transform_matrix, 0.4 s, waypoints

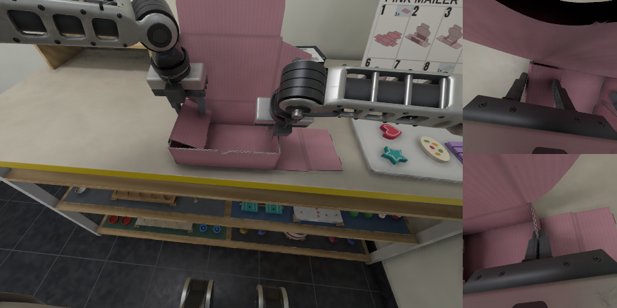R 490 -68 50, 57 2 -82, 3 -100 0, 2. L 499 143 76, 26 -5 -96, -1 -100 5, 51. Base. Head 5 50. Camera 116 7 369, 64 6 -77, 9 -100 0
right matrix: 0.824 0.030 0.566 0.490 0.024 -1.000 0.018 -0.068 0.566 -0.002 -0.824 0.050; gripper: 0.002
left matrix: 0.964 -0.008 0.265 0.499 0.004 -0.999 -0.046 0.143 0.265 0.046 -0.963 0.076; gripper: 0.051
base: 0.000 0.000 0.000
head: 0.088 0.872

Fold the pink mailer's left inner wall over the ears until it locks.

right matrix: 0.860 0.030 0.510 0.493 0.025 -1.000 0.018 -0.068 0.510 -0.003 -0.860 0.052; gripper: 0.022
left matrix: 0.964 -0.009 0.265 0.499 0.003 -0.999 -0.045 0.143 0.265 0.045 -0.963 0.075; gripper: 0.050
head: 0.090 0.870
